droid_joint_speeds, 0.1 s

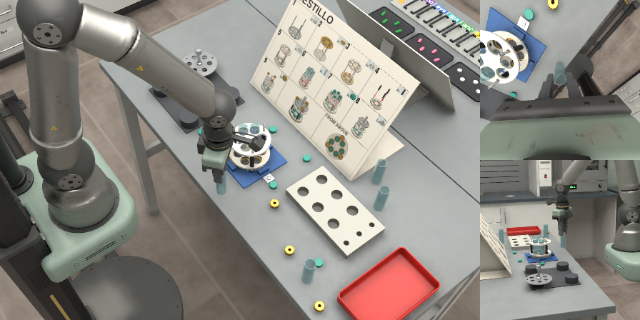R joints 17 5 -12 136 1 39 20, 324 -154 952, 0 0 -100, -77 -64 0, 25. Torso joints 505. Base. Camera -67 -767 2004, 35 47 -81, 81 -59 0

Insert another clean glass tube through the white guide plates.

[-0.12, -0.22, 0.09, -0.43, -0.07, 0.65, 0.26, 0.83, -0.001, 0.000, 0.000, 0.00]
